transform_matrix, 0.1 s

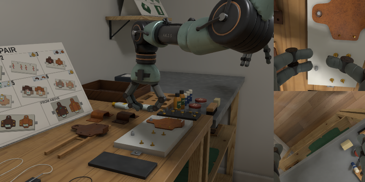R 545 -236 179, 0 0 -100, 0 100 0, 126, tips 0 -75 146, 12 74 147, -12 74 147. L 473 356 73, 3 2 -100, -82 -57 -3, 20, tips 0 19 129, 12 -18 130, -12 -18 130. Base. Camera -247 785 326, 85 -48 -22, -49 -87 0
right matrix: -1.000 0.000 -0.002 0.545 0.000 1.000 -0.002 -0.236 0.002 -0.002 -1.000 0.179; gripper: 0.126; thumb: 0.000 -0.075 0.146; index: 0.012 0.074 0.147; middle: -0.012 0.074 0.147
left matrix: 0.573 -0.819 0.025 0.473 -0.820 -0.572 0.021 0.356 -0.003 -0.033 -0.999 0.073; gripper: 0.020; thumb: 0.000 0.019 0.129; index: 0.012 -0.018 0.130; middle: -0.012 -0.018 0.130
base: 0.000 0.000 0.000

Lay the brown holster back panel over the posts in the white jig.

right matrix: -1.000 0.000 -0.001 0.545 0.000 1.000 -0.001 -0.237 0.001 -0.001 -1.000 0.179
left matrix: 0.572 -0.820 0.029 0.492 -0.820 -0.572 0.022 0.406 -0.002 -0.037 -0.999 0.073
